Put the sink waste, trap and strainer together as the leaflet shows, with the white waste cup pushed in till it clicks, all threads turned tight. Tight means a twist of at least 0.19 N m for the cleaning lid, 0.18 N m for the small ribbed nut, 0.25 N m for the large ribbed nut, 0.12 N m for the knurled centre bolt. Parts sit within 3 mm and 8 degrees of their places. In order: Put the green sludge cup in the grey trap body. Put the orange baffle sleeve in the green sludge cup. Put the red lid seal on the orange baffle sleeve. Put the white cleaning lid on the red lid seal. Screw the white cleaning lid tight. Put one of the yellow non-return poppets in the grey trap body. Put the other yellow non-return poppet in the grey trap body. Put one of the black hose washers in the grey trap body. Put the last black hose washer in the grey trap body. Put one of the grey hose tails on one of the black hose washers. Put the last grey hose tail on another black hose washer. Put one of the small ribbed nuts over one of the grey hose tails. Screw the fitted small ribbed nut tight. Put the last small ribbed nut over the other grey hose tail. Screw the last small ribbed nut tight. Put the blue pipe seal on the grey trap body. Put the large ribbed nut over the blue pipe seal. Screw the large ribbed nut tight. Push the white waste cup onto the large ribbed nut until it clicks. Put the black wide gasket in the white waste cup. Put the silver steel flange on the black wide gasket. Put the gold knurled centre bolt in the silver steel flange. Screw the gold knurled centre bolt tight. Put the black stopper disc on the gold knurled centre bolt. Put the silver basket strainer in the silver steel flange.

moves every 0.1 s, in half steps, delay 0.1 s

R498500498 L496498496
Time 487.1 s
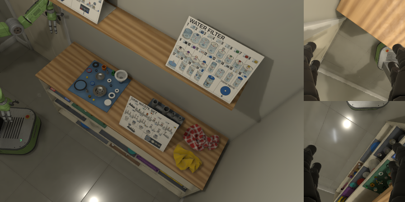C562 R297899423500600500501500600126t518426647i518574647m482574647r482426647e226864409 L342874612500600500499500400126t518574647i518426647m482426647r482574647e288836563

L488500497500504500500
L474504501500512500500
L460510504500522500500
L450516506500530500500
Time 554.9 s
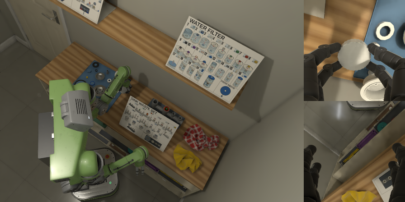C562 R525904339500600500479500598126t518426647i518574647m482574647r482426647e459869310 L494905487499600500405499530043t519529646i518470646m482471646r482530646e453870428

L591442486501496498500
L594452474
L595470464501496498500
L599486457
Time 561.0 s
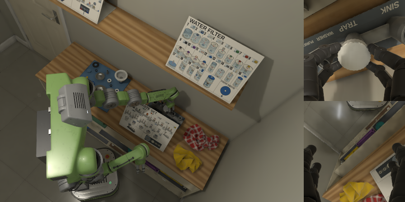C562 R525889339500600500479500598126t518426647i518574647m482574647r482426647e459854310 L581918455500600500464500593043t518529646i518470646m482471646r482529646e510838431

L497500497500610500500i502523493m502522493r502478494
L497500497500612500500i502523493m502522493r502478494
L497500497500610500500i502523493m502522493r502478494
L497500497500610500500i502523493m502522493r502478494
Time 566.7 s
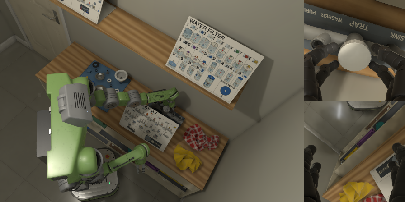C562 R525889339500600500479500598126t518426647i518574647m482574647r482426647e459854310 L581919455500600500401500514056t518536647i518464646m482464646r482536646e509839431

L496496499501390498500
L494498498501412498500
L496498499500454500500
hold
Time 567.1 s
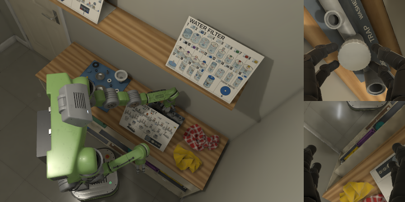C562 R525889339500600500479500598126t518426647i518574647m482574647r482426647e459854310 L581918455500600500415500447056t518536647i518464646m482464646r482536646e509840431

hold
hold
hold
hold
L495496496
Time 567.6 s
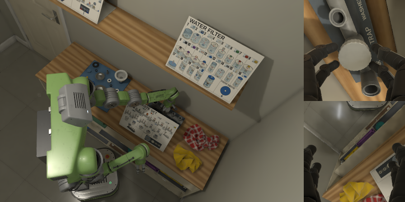C562 R525889339500600500479500598126t518426647i518574647m482574647r482426647e459854310 L581918455500600500416500445056t518536647i518464646m482464646r482536646e509839431

hold
hold
hold
L498498499500502500500t500495500i500505500m500505500r500495500
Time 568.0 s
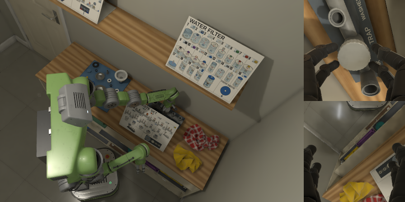C562 R525889339500600500479500598126t518426647i518574647m482574647r482426647e459854310 L581918455500600500416500446056t518536647i518464646m482464646r482536646e509840430

L498498499500506500500
L496496499500518500500t500495499
L494498498500536500500t500496500i500504500m500505500r500500501
L496498499501560498500t500496499i500505499m500505499r500495499
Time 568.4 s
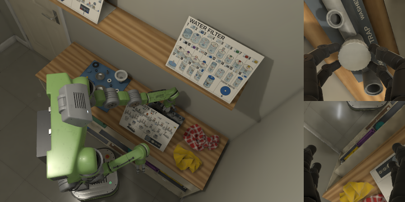C562 R525889339500600500479500598126t518426647i518574647m482574647r482426647e459854310 L581918455500600500409500458047t519531646i518468646m482468646r482533646e509839431

L497498497500582500500t500490498i500515497m500514497r500484497
L497498497500596500500t500484495i500524493m500523493r500475493
L497496497500604500500t500483495i500525493m500524493r500476493
L496496499500608500500i500523493
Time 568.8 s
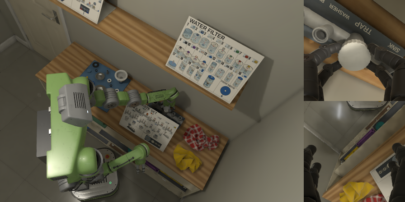C562 R525889339500600500479500598126t518426647i518574647m482574647r482426647e459854310 L581918455500600500403500524042t519529646i518471646m482471646r482530646e509840430

L496496499500608500500
L496496499500608500500
L497496497500608500500
L497496497500608500500
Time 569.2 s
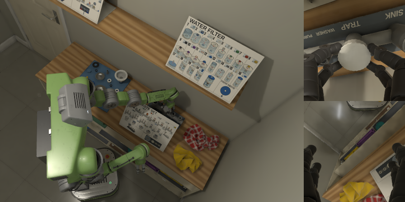C562 R525889339500600500479500598126t518426647i518574647m482574647r482426647e459854310 L581919455500600500449500586042t519529646i518471646m482471646r482530646e509839431

L497496497500610500500
L497496497500610500500
L497496497500608500500e502494501
L497496497500608500500
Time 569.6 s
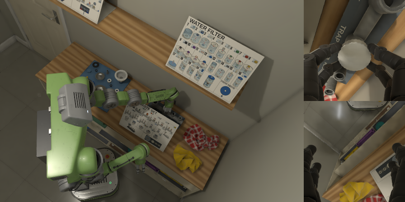C562 R525889339500600500479500598126t518426647i518574647m482574647r482426647e459854310 L581919455500600500527500596042t519529646i518471646m482471646r482530646e509838431

L499496498500608500500
L499496498500608500500e501496498
L497496497500608500500
L497496497500608500500
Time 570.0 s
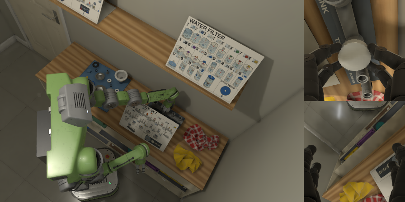C562 R525889339500600500479500598126t518426647i518574647m482574647r482426647e459854310 L581919455500600500588500548042t519529646i518471646m482471646r482530646e510838431

L497496497500608500500
L497496497500608500500
L497496497500610500500
L497496497500608500500
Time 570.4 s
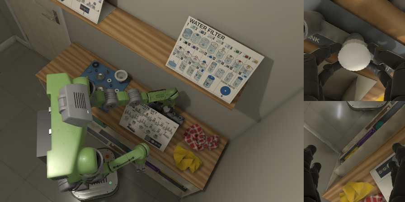C562 R525889339500600500479500598126t518426647i518574647m482574647r482426647e459854310 L581919455499600500595501470042t519529646i518471646m482471646r482530646e510837431

L497496497500608500500
L497496497500608500500
L497496497500608500500
L497496497500608500500
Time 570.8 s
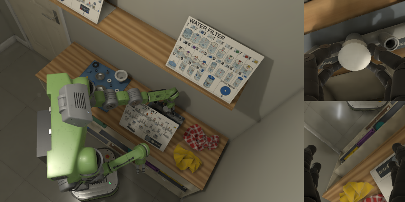C562 R525889339500600500479500598126t518426647i518574647m482574647r482426647e459854310 L581919455500600500545500411042t519529646i518471646m482471646r482530646e510835431

L497496497500610500500
L497496497500608500500
L497496497500600500500
L497496497500564500500
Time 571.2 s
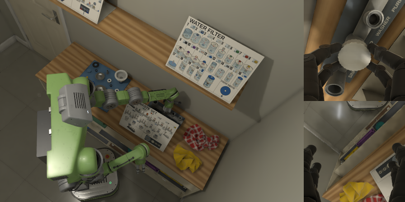C562 R525889339500600500479500598126t518426647i518574647m482574647r482426647e459854310 L581919455500600500469500405042t519529646i518471646m482471646r482530646e511832431

L497496497500524500500
hold
hold
Lt499492498i501512497m501512497r501488497
L497496497500496500500t500499500i500501500m500501500r500499500e494510498
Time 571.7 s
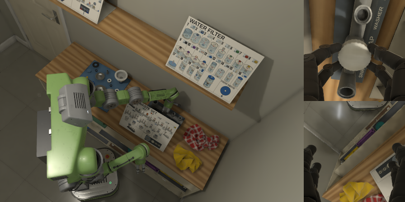C562 R525889339500600500479500598126t518426647i518574647m482574647r482426647e459854310 L581919455500600500459500409042t519529646i518471646m482471646r482530646e512831431

L497496497500488500500t500501500i500499500m500499500r500501500e490518497
L497496497500474500500t500502500i500499500m500499500r500501500
L497496497500452500500t500502500i500499500m500499500r500502500
L496498499501430498500t500503500i500498500m500498500r500503500
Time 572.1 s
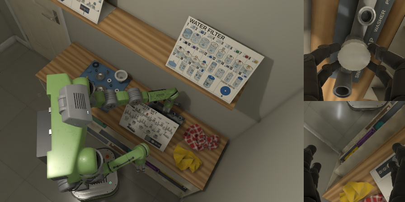C562 R525889339500600500479500598126t518426647i518574647m482574647r482426647e459854310 L581919455500600500479500402047t519531646i518469646m482467646r482532646e511834431

L494498498501410498500t500504500i500495500m500496500r500505500
L494498498500396500500t500504500i500495500m500496500
L496498499500390500500r500502500
L497498497500390500500t499502500m500499500
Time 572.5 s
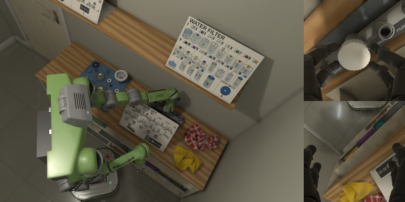C562 R525889339500600500479500598126t518426647i518574647m482574647r482426647e459854310 L581919455500600500549500413055t519535646i518464646m482464646r482537646e510837431

L497498497500392500500
L496498499500390500500
L496498499500390500500
L496498499500390500500
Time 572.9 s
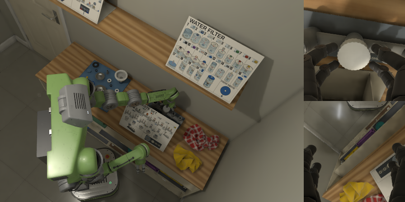C562 R525889339500600500479500598126t518426647i518574647m482574647r482426647e459854310 L581919455500600500594500466057t518536646i518464646m482463646r482536646e509839431

L496496499500390500500
L496498499502392501500
L496498499502392501500
L497498497500390500500
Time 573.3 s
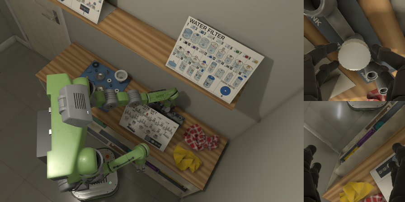C562 R525889339500600500479500598126t518426647i518574647m482574647r482426647e459854310 L581919455499600500590500544057t518536646i518464646m482463646r482536646e509840431

L497496497500390500500
L496496499501390498500
L496498499501390498500
L494500498500392500500
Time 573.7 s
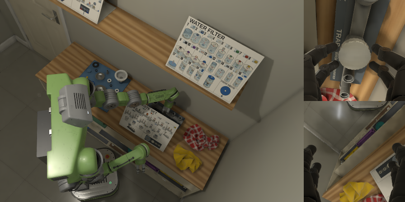C562 R525889339500600500479500598126t518426647i518574647m482574647r482426647e459854310 L581919455500600500519500598057t518536646i518464646m482463646r482536646e509841430

L496496499500392500500
L496496499500390500500
L496498499500390500500
L496498499500390500500
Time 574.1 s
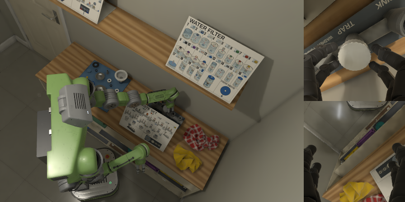C562 R525889339500600500479500598126t518426647i518574647m482574647r482426647e459854310 L581919455500600500451500587057t518536646i518464646m482463646r482536646e509841430

L497498497500390500500
L497496497501390498500
L496496499501392498500
L496498499500392500500
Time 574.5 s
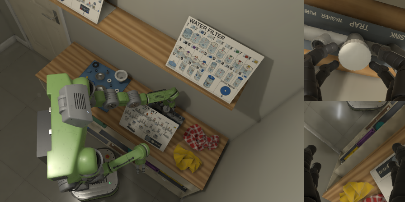C562 R525889339500600500479500598126t518426647i518574647m482574647r482426647e459854310 L581919455500600500401500515057t518536646i518464646m482463646r482536646e508842430

L498498499500390500500
L497498497500396500500
L496498499500436500500
L496498499501478498500
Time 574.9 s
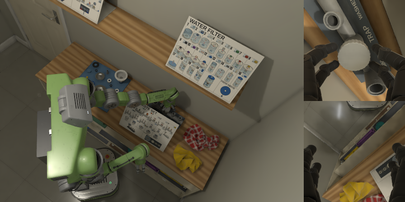C562 R525889339500600500479500598126t518426647i518574647m482574647r482426647e459854310 L581919455500600500414500449057t518536646i518464646m482463646r482536646e509841430

L496498499501496498500
hold
hold
L496498499500504500500t500498500i500503500m500503500r500497500
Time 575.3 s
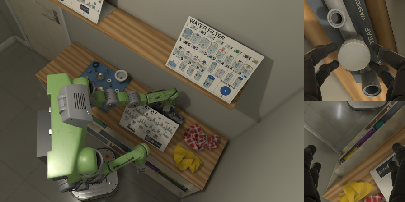C562 R525889339500600500479500598126t518426647i518574647m482574647r482426647e459854310 L581919455500600500415500448057t518536646i518464646m482463646r482536646e508843430

L498496499500508500500t500495500i500505500m500505500r500495500
L498496499500520500500
L497498497500536500500t500496500i500505500m500505500r500495500
L497498497500558500500t500496500i500504500m500504500r500495500
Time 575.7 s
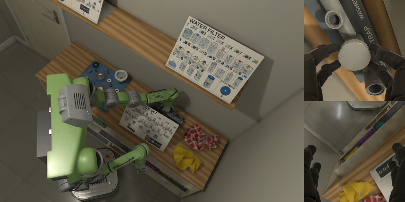C562 R525889339500600500479500598126t518426647i518574647m482574647r482426647e459854310 L581919455500600500410500457049t518532646i518468646m482467646r482533646e509842430

L496498499500580500500t500495499i500509498m500509498r500491498
L496498499500596500500t500488497i500517495m500518495r500482495
L496498499500604500500t500483495i500524492m500525492r500475492
L496496499500608500500i500523493
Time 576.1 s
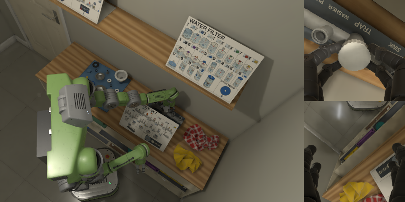C562 R525889339500600500479500598126t518426647i518574647m482574647r482426647e459854310 L581919455500600500404500526043t518530646i518471646m482470646r482530646e509841430

L496496499500608500500
L497496497500608500500
L497496497500608500500
L497496497500608500500m500523493
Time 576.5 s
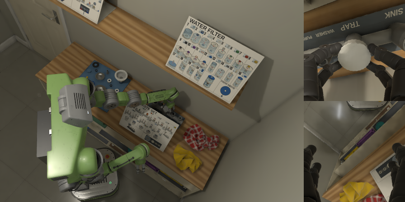C562 R525889339500600500479500598126t518426647i518574647m482574647r482426647e459854310 L581919455500600500443500582042t519529646i518471646m482471646r482530646e509841431

L497496497500608500500
L497496497500606500500
L499496498500606500500
L499496498500608500500
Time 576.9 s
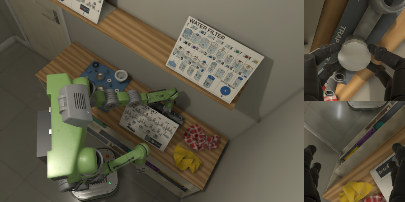C562 R525889339500600500479500598126t518426647i518574647m482574647r482426647e459854310 L581919455499600500528500596042t519529646i518471646m482471646r482530646e510839431

L497496497500608500500
L497496497500608500500
L497496497500608500500
L497496497500608500500
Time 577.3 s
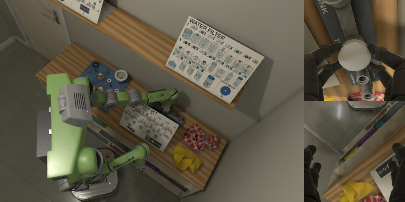C562 R525889339500600500479500598126t518426647i518574647m482574647r482426647e459854310 L581919455499600500588500547042t519529646i518471646m482471646r482530646e510838431

L497496497500608500500
L497496497500608500500
L497496497500608500500
L497496497500608500500
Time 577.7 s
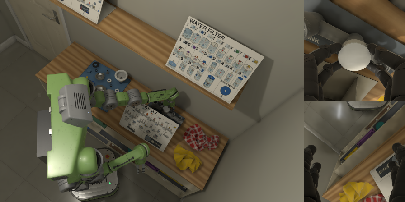C562 R525889339500600500479500598126t518426647i518574647m482574647r482426647e459854310 L581919455500600500598500479042t519529646i518471646m482470646r482530646e510837431

L497496497500608500500
L497496497500608500500
L497496497500608500500
L497496497500606500500
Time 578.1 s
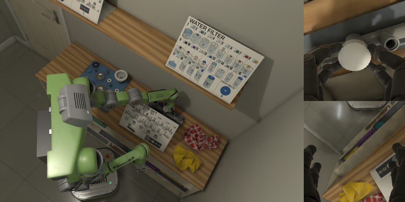C562 R525889339500600500479500598126t518426647i518574647m482574647r482426647e459854310 L581919455500600500545500410042t519529646i518471646m482470646r482530646e510835431

L497496497500606500500
L497496497500608500500
L497496497500600500500
L497496497500564500500
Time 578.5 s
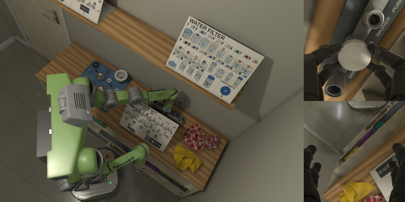C562 R525889339500600500479500598126t518426647i518574647m482574647r482426647e459854310 L581919455500600500470500405042t519529646i518471646m482470646r482530646e511831431

L497496497500524500500
hold
hold
Lt500492498i500511497m500512497r500488497
L497496497500496500500t500499500i500501500m500501500r500499500e494510498
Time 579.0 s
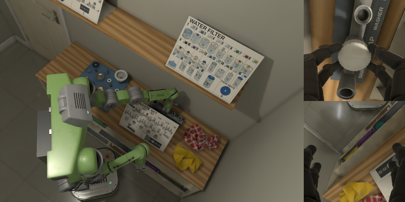C562 R525889339500600500479500598126t518426647i518574647m482574647r482426647e459854310 L581919455500600500460500408042t519529646i518471646m482470646r482530646e512831431

L497496497500486500500t500501500i500499500m500499500r500501500e493520496
L497496497500474500500t500502500i500499500m500499500r500502500
L497496497500454500500t500502500i500499500m500499500r500502500
L494498498500430500500t500503500i500498500m500498500r500502500
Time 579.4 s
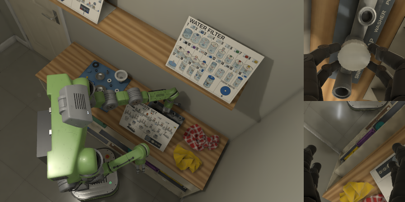C562 R525889339500600500479500598126t518426647i518574647m482574647r482426647e459854310 L581919455500600500479500402047t519531646i518469646m482467646r482532646e511834431

L494500498500410500500t500503500i500496500m500497500r500504500
L494500498500398500500r500503500
L496496499502394501500r500502500
L496496499502392501500t500501500
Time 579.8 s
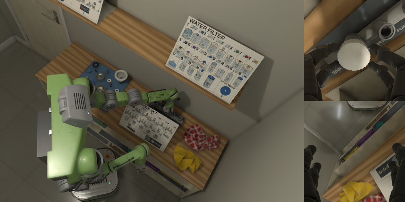C562 R525889339500600500479500598126t518426647i518574647m482574647r482426647e459854310 L581919455500600500539500408053t519534646i518466646m482465646r482535646e510837431

L497496497500390500500t500502500i500499500
L497498497501392498500r500501500
L498498499501392498500t500501501i500499501
L496500499500392500500t500501501r500501501
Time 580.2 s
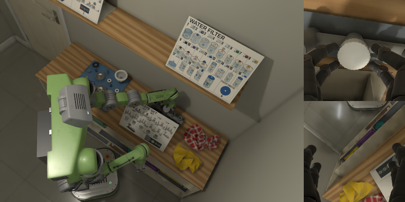C562 R525889339500600500479500598126t518426647i518574647m482574647r482426647e459854310 L581919455500600500597500474056t519536646i518464646m482464646r482536646e509840430

L496496499500392500500
L496498499500392500500
L496498499500392500500
L496498499500392500500m500499501
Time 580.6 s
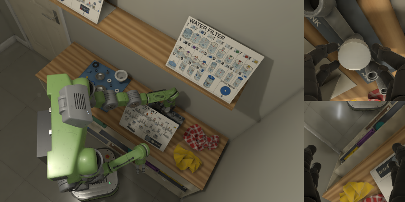C562 R525889339500600500479500598126t518426647i518574647m482574647r482426647e459854310 L581919455500600500586500551057t519537647i518464647m482464646r482537647e509841431

L497496497500390500500
L497498497500390500500
L496498499500392500500
L496498499500392500500
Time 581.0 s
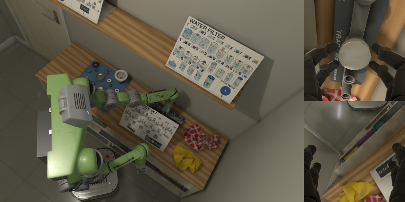C562 R525889339500600500479500598126t518426647i518574647m482574647r482426647e459854310 L581919455500600500522500597057t519537647i518464647m482463647r482536647e509841431

L496496499500392500500
L496496499500392500500
L496498499500392500500
L496498499500392500500
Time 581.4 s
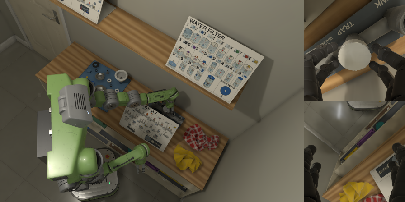C562 R525889339500600500479500598126t518426647i518574647m482574647r482426647e459854310 L581919455500600500454500589057t519537647i518464647m482463647r482536647e509842431

L497498497500392500500
L496496499501398498500
L496498499501436498500
L496500499500476500500
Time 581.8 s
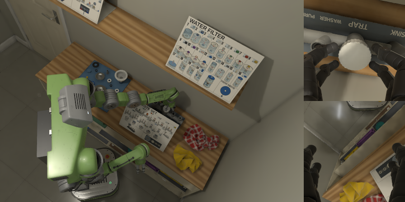C562 R525889339500600500479500598126t518426647i518574647m482574647r482426647e459854310 L581919455500600500405500532057t519537647i518464647m482463647r482536647e508843430

hold
L497496497
hold
hold
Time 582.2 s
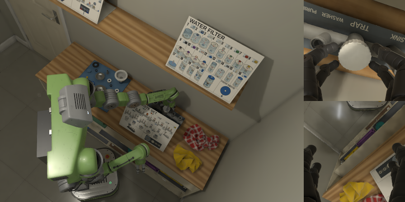C562 R525889339500600500479500598126t518426647i518574647m482574647r482426647e459854310 L581919455500600499405500530057t519537647i518464647m482463647r482536647e509843430

L498496499500502500500t500497500i500503500m500503500r500497500
L496498499500506500500t500495500i500505500m500505500r500495500
L496498499500518500500t500495500i500505500m500505500r500495500
L496498499500534500500t500494500i500505500m500506500r500495500
